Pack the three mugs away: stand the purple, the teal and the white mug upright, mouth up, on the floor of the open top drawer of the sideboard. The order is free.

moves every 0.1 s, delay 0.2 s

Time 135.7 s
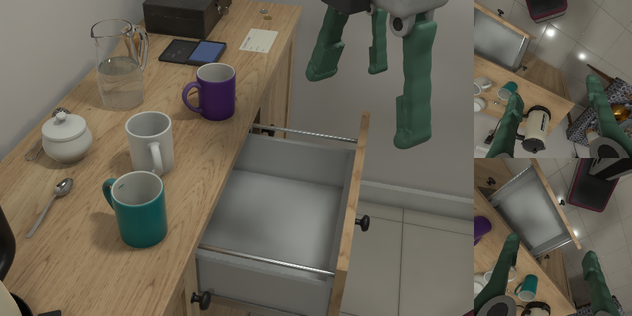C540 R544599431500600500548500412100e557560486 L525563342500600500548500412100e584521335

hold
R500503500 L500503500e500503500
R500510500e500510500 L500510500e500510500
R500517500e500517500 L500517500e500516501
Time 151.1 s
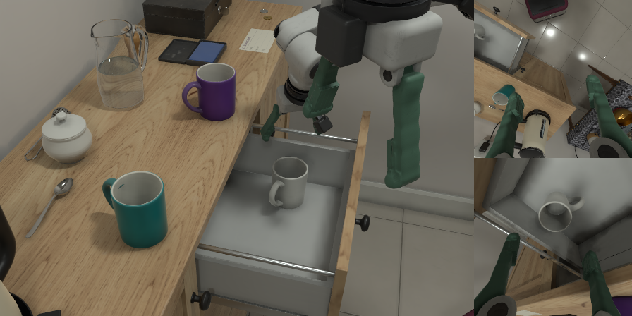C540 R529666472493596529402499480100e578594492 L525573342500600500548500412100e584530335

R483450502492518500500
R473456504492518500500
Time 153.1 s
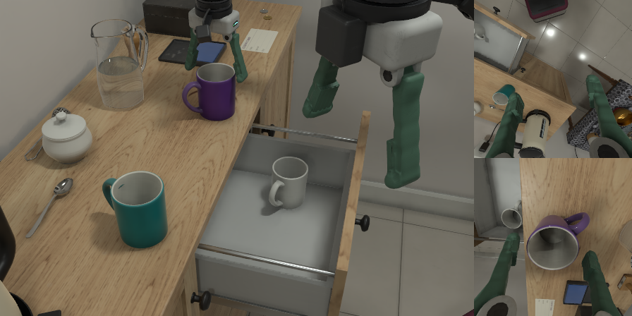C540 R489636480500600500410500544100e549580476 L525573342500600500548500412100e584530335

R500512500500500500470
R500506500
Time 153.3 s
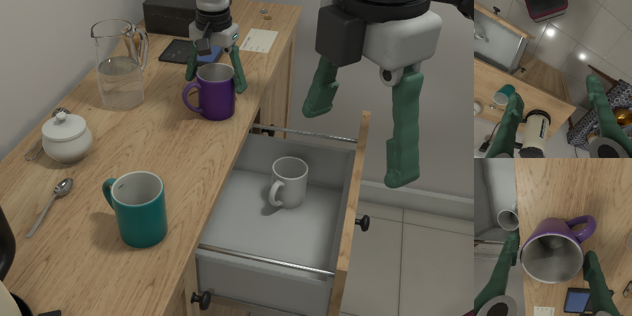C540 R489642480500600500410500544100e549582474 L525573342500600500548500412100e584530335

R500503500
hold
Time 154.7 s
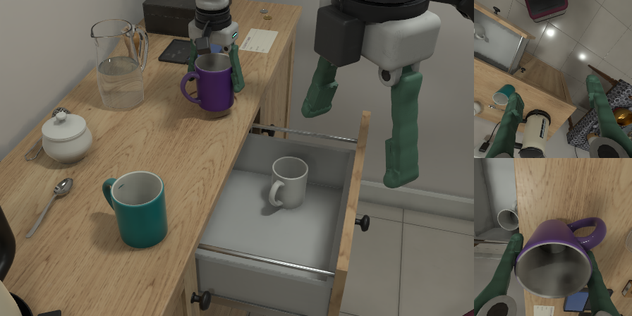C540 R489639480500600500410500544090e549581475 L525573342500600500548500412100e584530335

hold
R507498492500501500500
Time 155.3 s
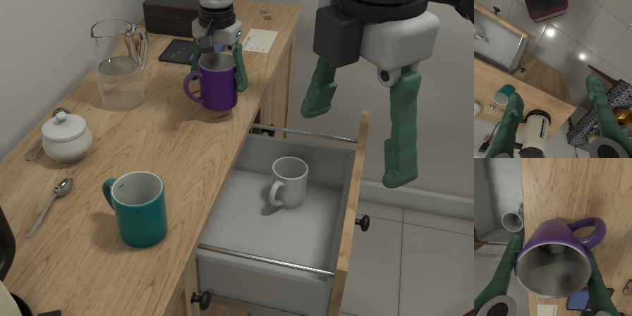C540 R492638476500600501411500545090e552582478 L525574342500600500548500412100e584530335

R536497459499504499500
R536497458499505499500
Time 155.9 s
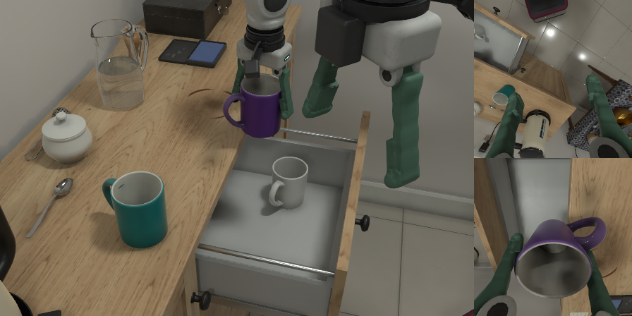C540 R513637451499600501416499553090e562585486 L525573342500600500548500412100e584530335

R515543482499504499500
R509549490
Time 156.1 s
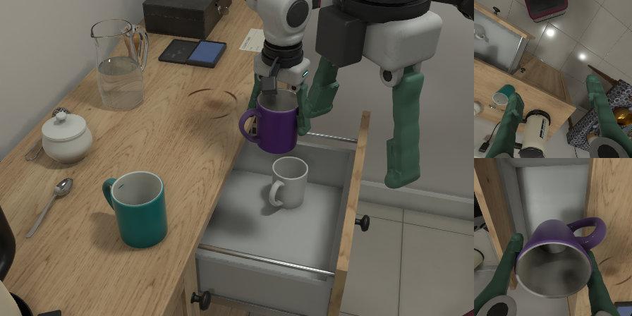C540 R520641443499600501417499556090e563592484 L525573342500600500548500412100e584530335

R504551496
R501551499
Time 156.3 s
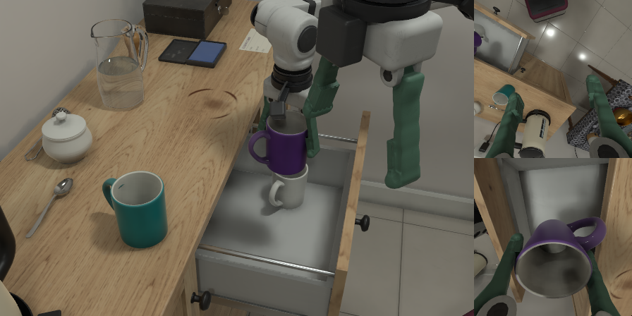C540 R523651439500600500419500559090e566600480 L525573342500600500548500412100e584530335

R500551499
R500551500
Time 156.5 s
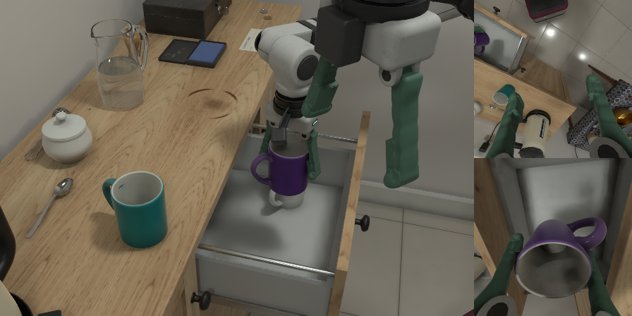C540 R524663438501600500419501559090e569608476 L525573342500600500548500412100e584530335

R500550500
R500546500500501501500
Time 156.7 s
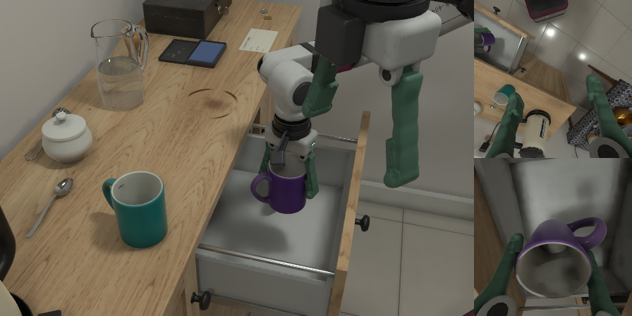C540 R524674438501600500419501559090e572614472 L525573342500600500548500412100e584530335

R500540500
R500530500
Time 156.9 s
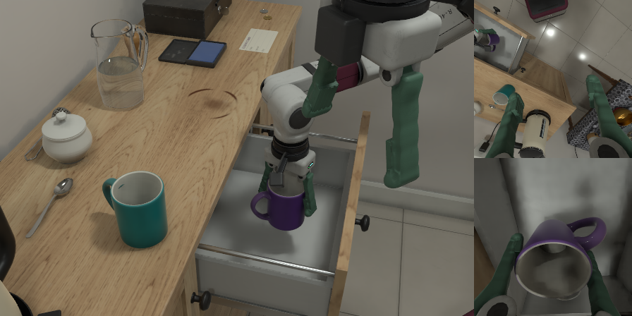C540 R524686438501600500419501559090e574618468 L525573342500600500548500412100e584530335

R499520500
R499511500
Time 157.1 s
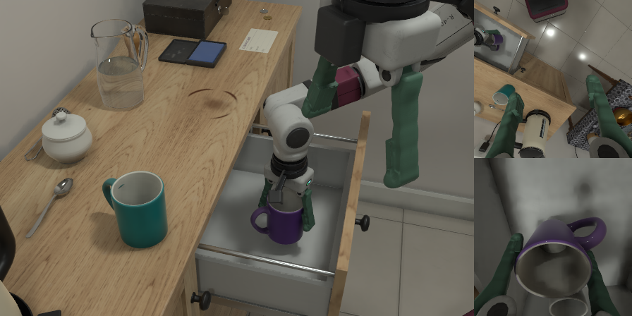C540 R524696438501600500420501560090e574621463 L525573342500600500548500412100e584530335

R499505500500500501510
R500501500
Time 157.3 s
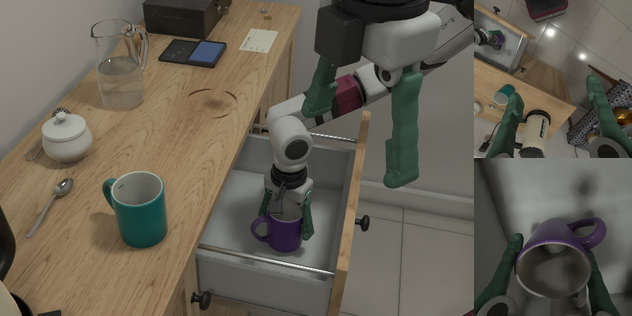C540 R524701438501600500420501560090e574622461 L525573342500600500548500412100e584530335

hold
hold
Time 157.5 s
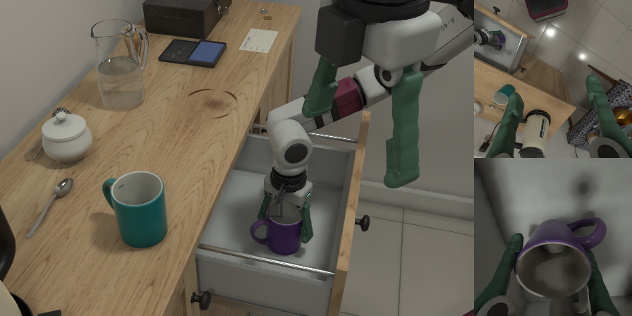C540 R524702438500600500420500560090e574622460 L525573342500600500548500412100e584530335

hold
hold
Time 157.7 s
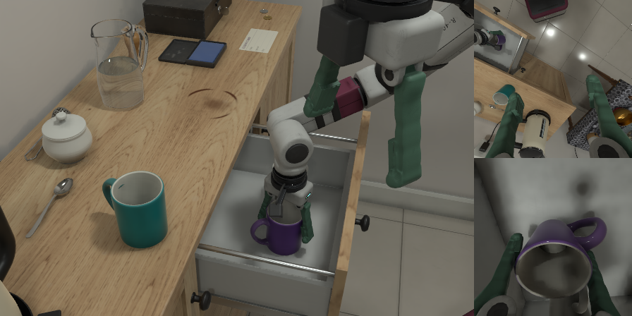C540 R524702438500600500420500560091e574622460 L525573342500600500548500412100e584530335

hold
hold
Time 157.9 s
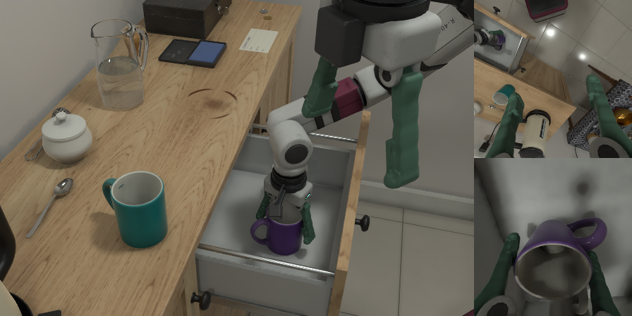C540 R524702438500600500420500560100e574622460 L525573342500600500548500412100e584530335

hold
R500489500
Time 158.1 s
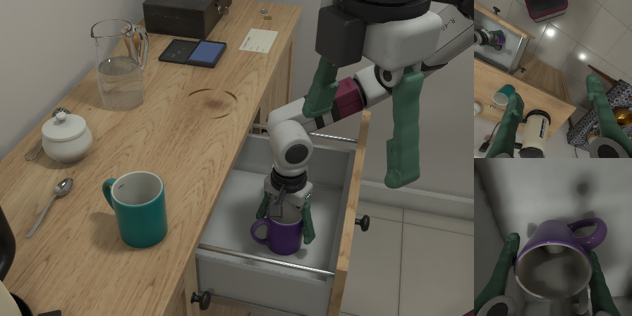C540 R524702438500600500420500560100e574622460 L525573342500600500548500412100e584530335

R499476500
R499463500
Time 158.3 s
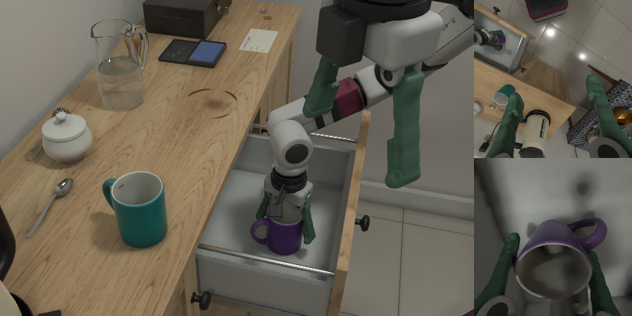C540 R524702438500600500420500560100e574622460 L525573342500600500548500412100e584530335

R499454499
R500448499
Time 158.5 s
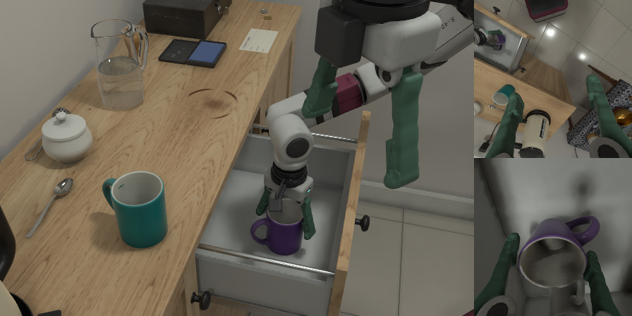C540 R524699438500600500420500560100e575621463 L525573342500600500548500412100e584530335

R499446499
R499446499498502500500
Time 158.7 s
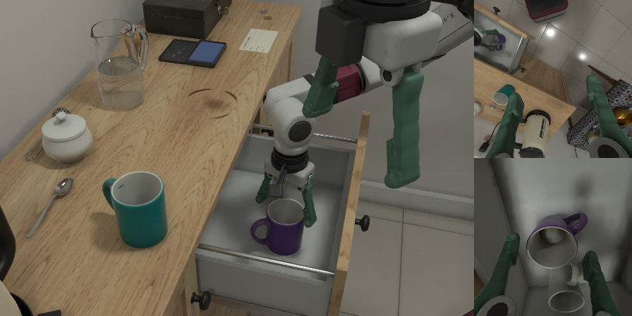C540 R524687438499600500420499560100e574618467 L525573342500600500548500412100e584530335

R498446498497505501500
R497446497496508502500
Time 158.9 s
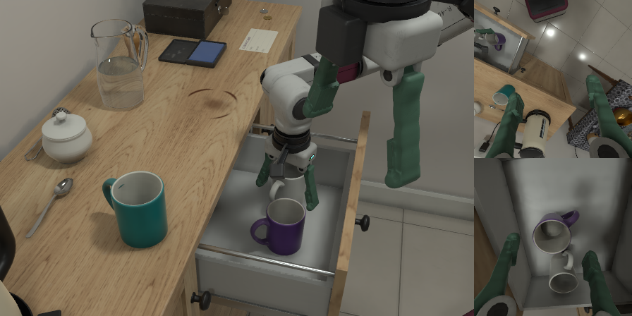C540 R524675437499600500420499560100e573614472 L525573342500600500548500412100e584530335

R494446495495510503500
R488448490495511504500
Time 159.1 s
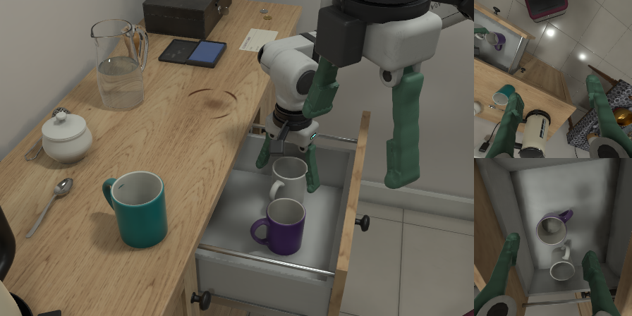C540 R523666437498600498421499561100e570608477 L525573342500600500548500412100e584530335

R481451484494512505500
R474457479494513506500
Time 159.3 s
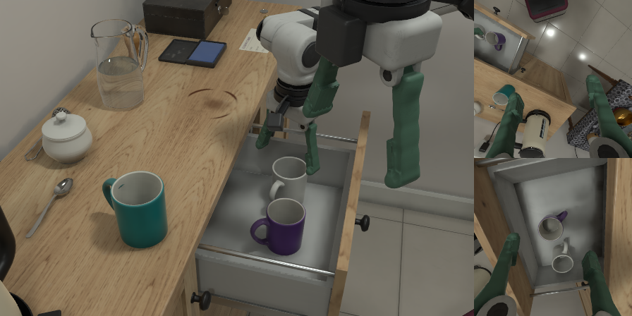C540 R522651436495600495427500568100e567601481 L525573342500600500548500412100e584530335

R467463475494513506500
R462471471495513507500
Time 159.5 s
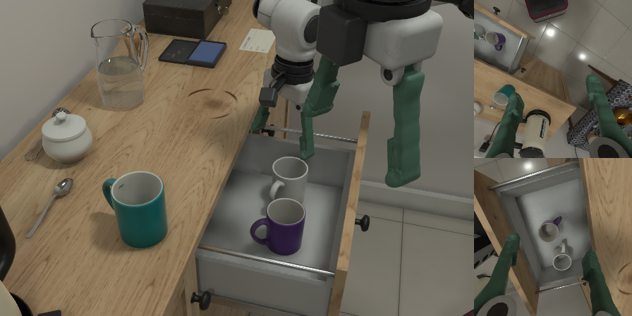C540 R518641433490599491433500574100e563595482 L525573342500600500548500412100e584530335

R460479468495513507500
R458486467496513508500
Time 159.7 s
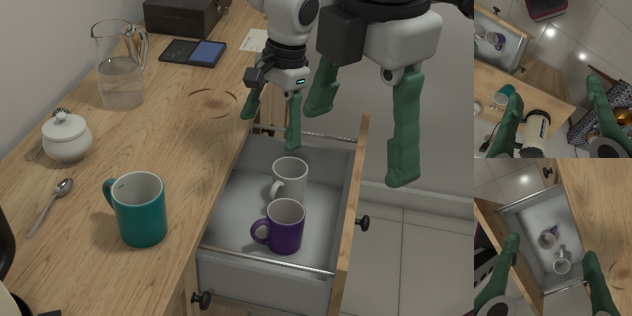C540 R511632428484598488441500581100e557593478 L525573342500600500548500412100e584530335

R457490466496513508500
R456494465496513508500
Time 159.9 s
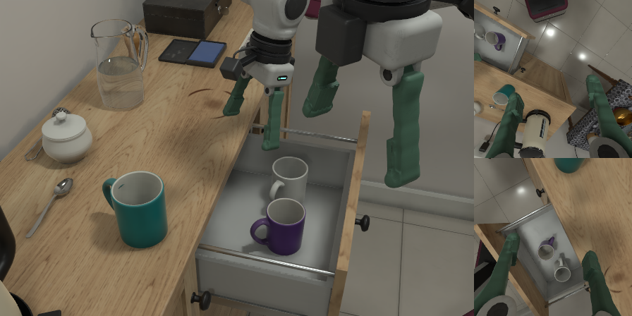C540 R502628421478597487449500586100e551594470 L525573342500600500548500412100e584530335

R456498466497512508500
R458500468498510508500
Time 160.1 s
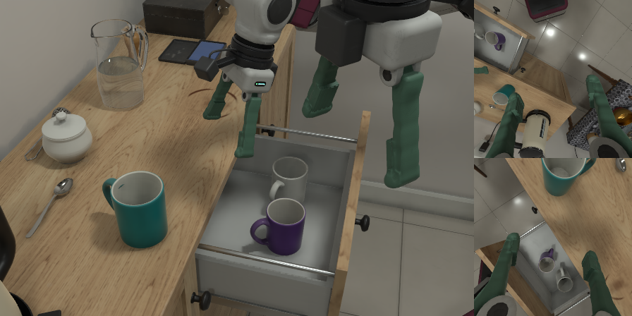C540 R493626414472595486458500591100e546596461 L525573342500600500548500412100e584530335

R462501471498509507500
R471501478499507506500
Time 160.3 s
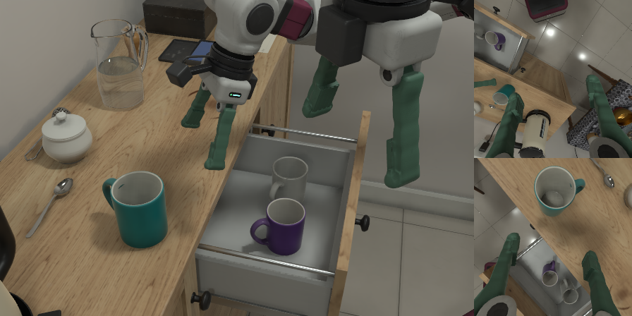C540 R485625408468594487464501593100e542596451 L525573342500600500548500412100e584530335

R480501485500504504500
R490500493500502503500
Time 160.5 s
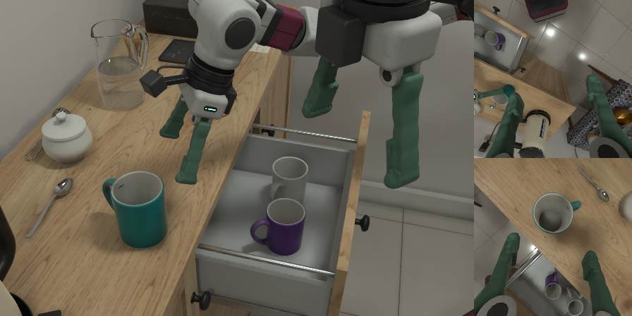C540 R474625400462592488473501596100e539595442 L525573342500600500548500412100e584530335

R497500498
hold
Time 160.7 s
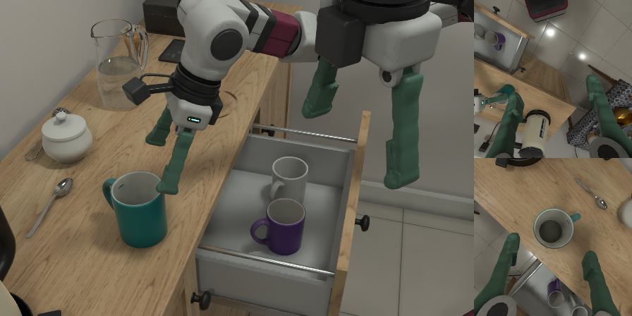C540 R470626397459591490476500597100e538594437 L525573341500600500548500412100e584530335

hold
R497508499
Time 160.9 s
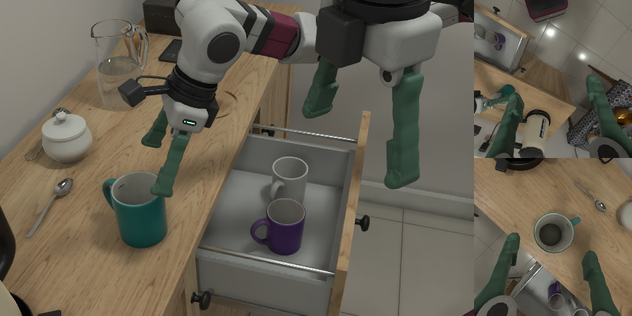C540 R469626396458590490476500597100e538594437 L525573341500600500548500412100e584530335

R492516498
R488524497
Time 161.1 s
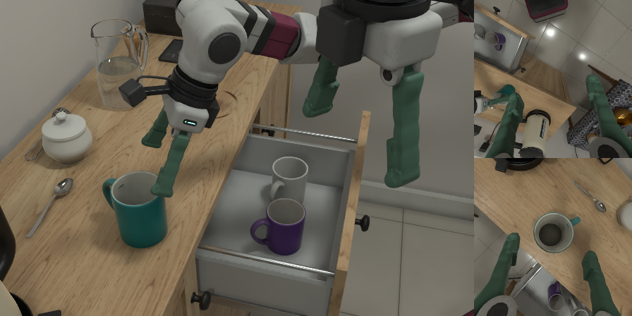C540 R469626396457590490476500597100e538594437 L525573342500600500548500412100e584530335

R486529496
R487529496
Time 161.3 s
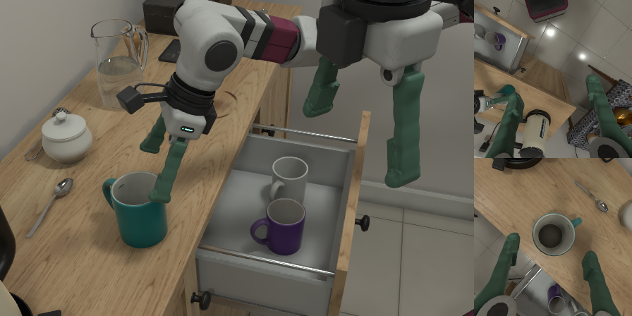C540 R467629396458590490477500597100e538595435 L525573342500600500548500412100e584530335

R488525497
R491518498
